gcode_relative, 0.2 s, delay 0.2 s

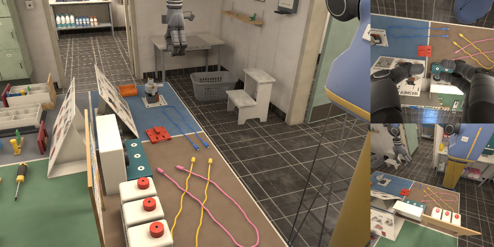R 598 -559 423, 3 -1 -100, -6 100 -1, 33, tips 0 -29 159, 15 27 160, -15 27 160. Base. Camera 900 581 764, -26 -83 -49, -96 29 0

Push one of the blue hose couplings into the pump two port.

G91 G1 X-7.9 Y-13.7 Z-2.6 A-0.1 B-0.9 C1.4 S33.7
